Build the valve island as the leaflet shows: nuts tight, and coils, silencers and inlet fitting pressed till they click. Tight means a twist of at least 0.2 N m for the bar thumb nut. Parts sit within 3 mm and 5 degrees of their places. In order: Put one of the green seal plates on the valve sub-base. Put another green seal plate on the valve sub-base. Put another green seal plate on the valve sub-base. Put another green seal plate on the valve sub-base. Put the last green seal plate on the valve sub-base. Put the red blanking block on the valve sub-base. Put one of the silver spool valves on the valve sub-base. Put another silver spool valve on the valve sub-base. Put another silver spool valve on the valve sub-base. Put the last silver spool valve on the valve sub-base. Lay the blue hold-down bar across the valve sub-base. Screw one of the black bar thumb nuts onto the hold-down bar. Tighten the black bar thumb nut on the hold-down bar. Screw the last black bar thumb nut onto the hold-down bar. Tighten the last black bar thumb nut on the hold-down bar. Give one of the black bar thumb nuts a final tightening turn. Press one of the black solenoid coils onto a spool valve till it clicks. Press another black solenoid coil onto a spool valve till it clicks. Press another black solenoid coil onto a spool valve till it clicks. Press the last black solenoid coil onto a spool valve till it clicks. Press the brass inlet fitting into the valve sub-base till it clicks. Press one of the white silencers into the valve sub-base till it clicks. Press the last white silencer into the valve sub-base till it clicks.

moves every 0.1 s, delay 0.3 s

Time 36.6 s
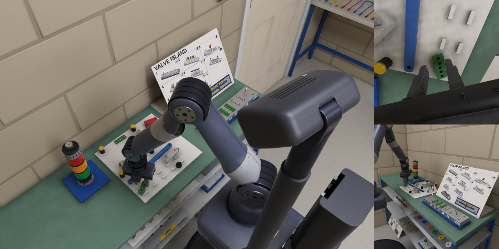C549 R459770401500600500597500477032e505641388

R503500501509504510500
R503501502510504512500
R503501501511504512500
R502501501510503511500
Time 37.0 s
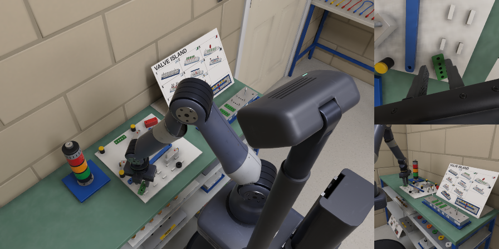C549 R460770401491599509596510474032e507639386

R501506500506502508500
R501511500503501504500
R501508500
hold
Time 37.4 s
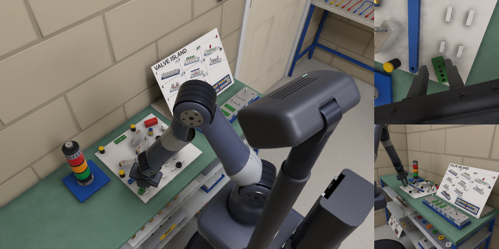C549 R460771401477595522592528472032e507638382

hold
R501503500500501500468
hold
hold
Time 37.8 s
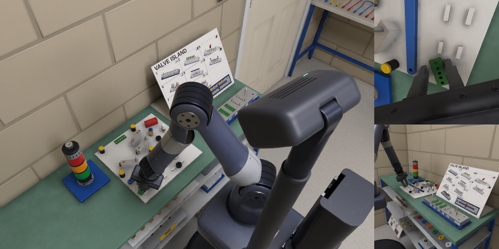C549 R460773401476594523592529473032e506639382

hold
hold
hold
R499491501
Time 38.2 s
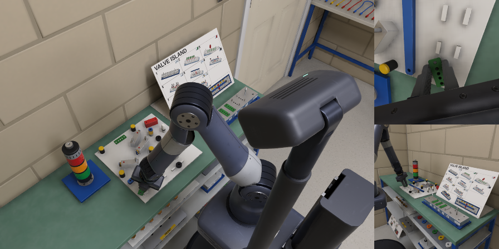C549 R461773401477594523591529472021e505639382

R500479502
R504464505500499500500
R510455510500497499500
R520457521499494497500
R530466533500491495500
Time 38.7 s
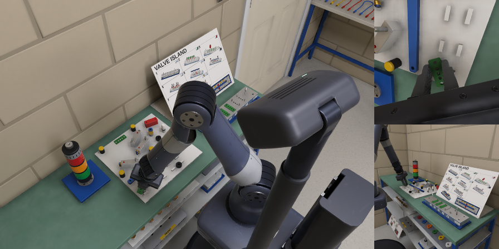C549 R461767401476594523591530472021e513634381

R537477541500489494500
R542486546500487494500
R544493549500486494500
R545498550501486493500
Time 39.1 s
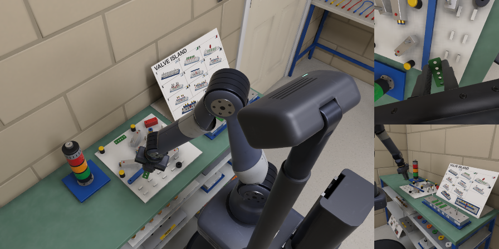C549 R468752410478595521594526480021e528627382

R545500551501486493500
R546500551500486494500
R545501550500486494500
R546501550500486494500
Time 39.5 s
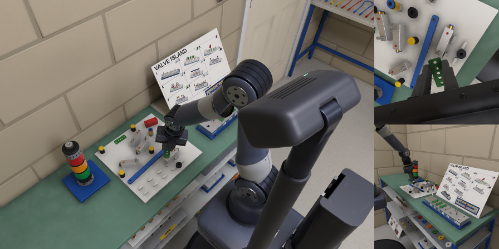C549 R486748430482597516598519499021e539625388

R546501551499485494500
R546501551499485494500
R546501551499486494500
R546500551499486494500
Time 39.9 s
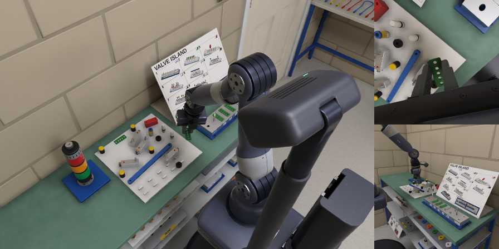C549 R505748451486598512597512520021e543627397

R545500550499485494500
R546501550499485494500
R545503549499486495500
R543505547498487495500
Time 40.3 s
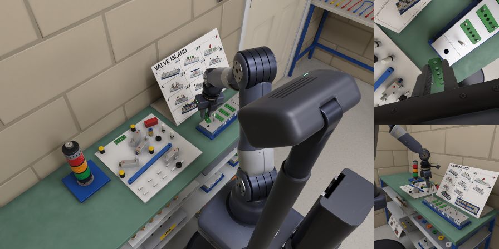C549 R524748473491599507591506540021e547631410

R541509545498487496500
R538515542498488496500
R531523535499490497500
R524528526499492497500
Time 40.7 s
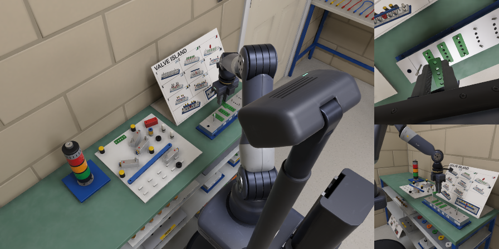C549 R545749497496600503580501561021e554642429

R514526515500495498500
R505520506
R501510501
hold
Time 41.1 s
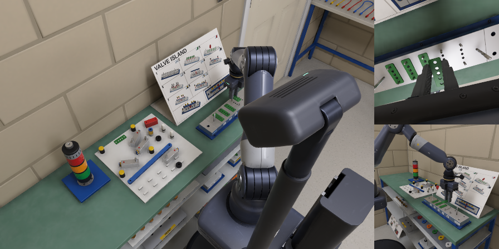C549 R557758509499600500571501571021e558651440

R500500499
hold
hold
hold
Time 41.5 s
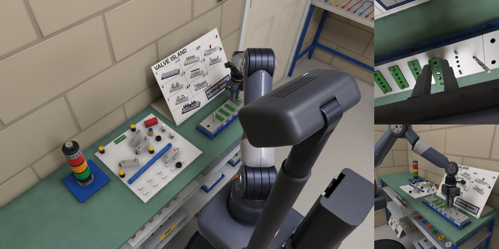C549 R558763511500600500570500572021e558654442

R499499498
hold
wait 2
R500500499501500501500
R499501500502499502500
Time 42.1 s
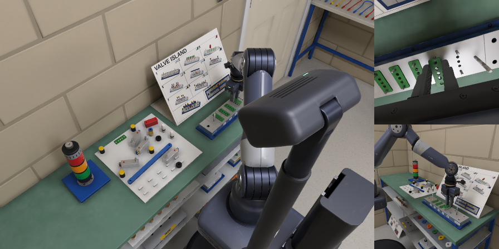C549 R558763511500600500570500572021e558654442

R499503500503499503500
R499504499
R500505499
R500505500
R500506499
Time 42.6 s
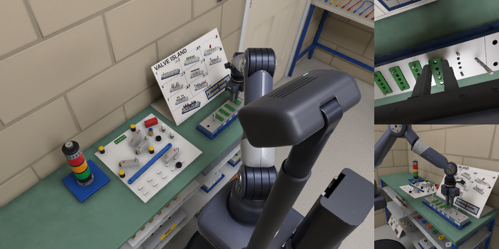C549 R557764511497600503569500572021e558654442

R500505499
R500504499
hold
hold
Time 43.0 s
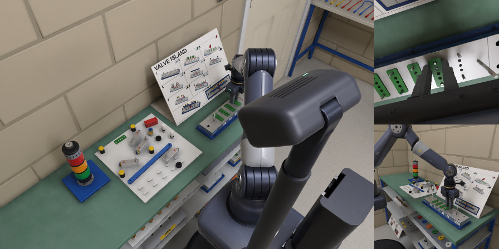C549 R557766511497600503569500572021e559655443

hold
R500499499500500500510
R500499499500500500506
hold
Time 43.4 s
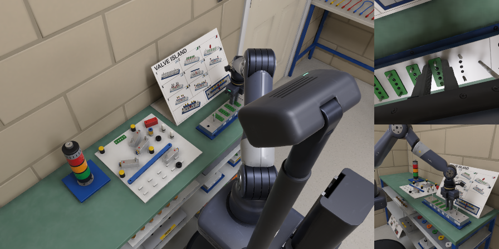C549 R557767511497600503569500572021e559655443

hold
hold
hold
R500490499
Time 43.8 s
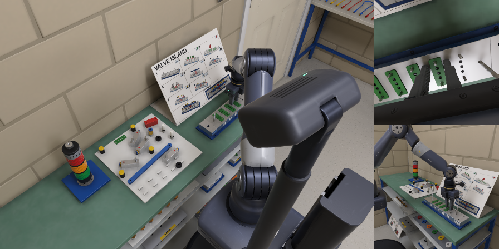C549 R557767511497600503569500572027e559655443

R498479498500500500505
R490472491500496500500
R479472482500491500500
R465481472500486499500
R455491464500482499500
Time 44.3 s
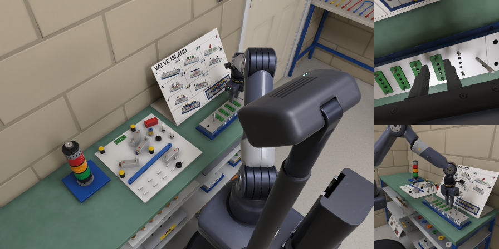C549 R556760510497600503568500574032e558651440

R450499461500480499500
R448501459500479499500
R446501460500479499500
R446501464499479499500
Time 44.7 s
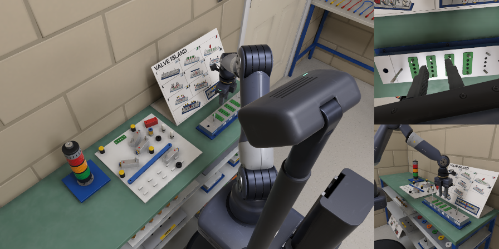C549 R538755496498600503547498588032e549642430

R444501467499479500500
R442502469500479500500
R439501472500479500500
R438501475499479500500
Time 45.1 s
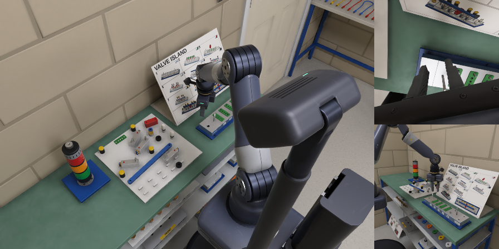C549 R517756481499600502521498598032e541639423

R439501479499479500500
R436502482500479500500
R435501485500480500500
R436501488499480500500
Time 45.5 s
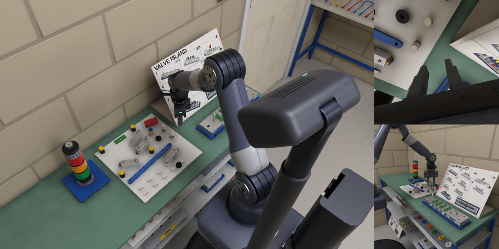C549 R491757470499600502489498599032e529640418

R437502490499480500500
R437503492500481500500
R440507493500483500500
R444512494500484500500
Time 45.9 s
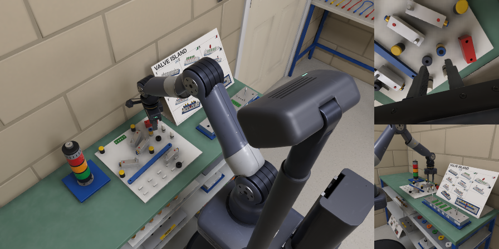C549 R459758463500600500455499590032e510649417

R453520495500486500500
R464525496500489501500
R479525498500493501500
R492518499500497501500
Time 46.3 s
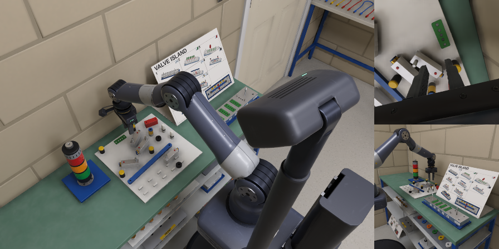C549 R435763460501600500435500576032e495664417

R499509500
hold
hold
hold
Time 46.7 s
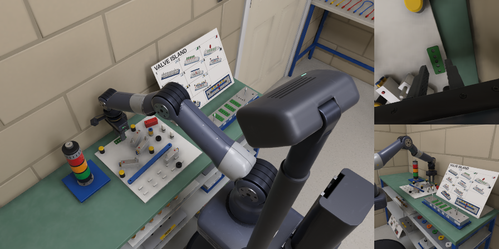C549 R429771460500600500430500572032e490672418

hold
hold
hold
R502499501
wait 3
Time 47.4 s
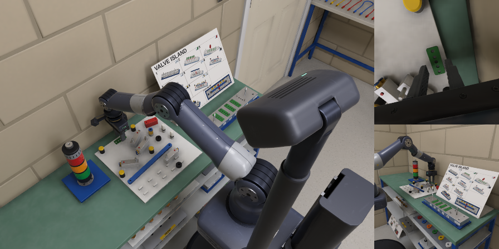C549 R429772460500600500430500572032e491671418

R499503497
R498507496500501500500
R498508497
R500506499
R501503500
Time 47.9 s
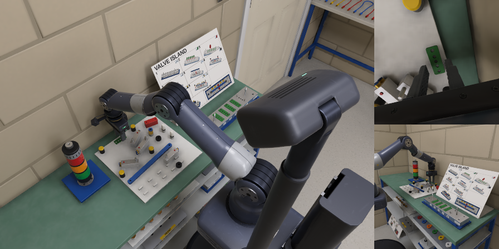C549 R429772460500600500430500572032e490672418

R501501500
hold
hold
R501499500500500500468
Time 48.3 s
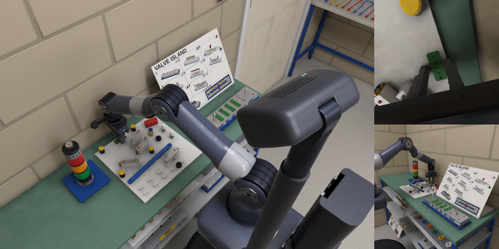C549 R428775459500600500431500572032e489674418

hold
hold
hold
hold
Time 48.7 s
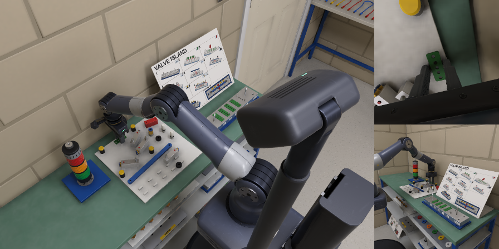C549 R428775459500600500431500572023e489674418

hold
R502489500
R504476500
R512461502500503500500
R522454504500506500500
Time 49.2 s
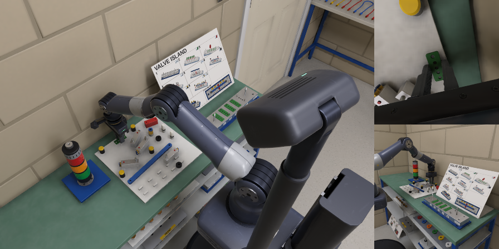C549 R428775459500600500431500572021e489674418

R536456507500510500500
R549465509499514500500
R559478511499517500500
R565488513500518500500
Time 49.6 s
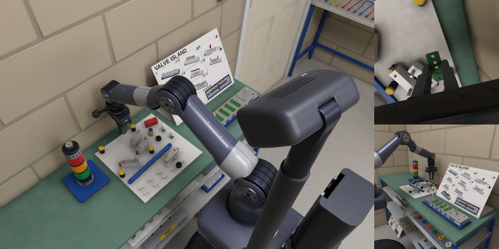C549 R437756461500600501438499578021e499659416

R567495514500519499500
R566498515500519499500
R567500517500520499500
R567500519500520500500
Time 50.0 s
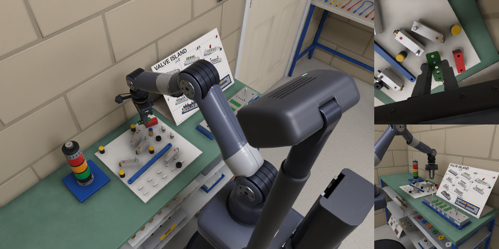C549 R460750465499600500457500590021e511648416

R565499521500519500500
R566499524500520499500
R564499525500520499500
R562500527500520500500
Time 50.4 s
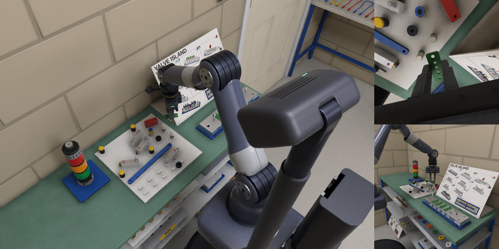C549 R492750475499600500490500599021e529639418

R563500530500520500500
R562500532500520499500
R561499534501520499500
R558499535501520499500
